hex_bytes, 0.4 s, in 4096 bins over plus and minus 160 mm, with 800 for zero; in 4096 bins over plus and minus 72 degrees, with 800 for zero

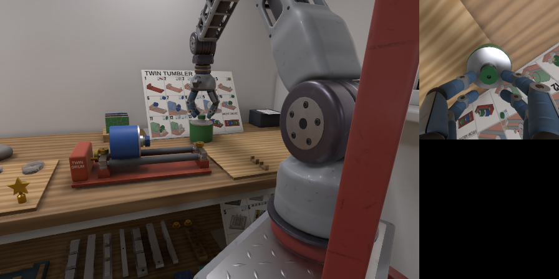R -20 177 954, 2 100 6, -96 1 27, 39, tips 18 -28 147, 18 27 147, -18 27 146, -18 -27 147. Base. Camera 290, 1 28 96, 100 -3 0

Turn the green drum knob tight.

8428A480179E8062B4B21800800800800800800800800800800800800800800800
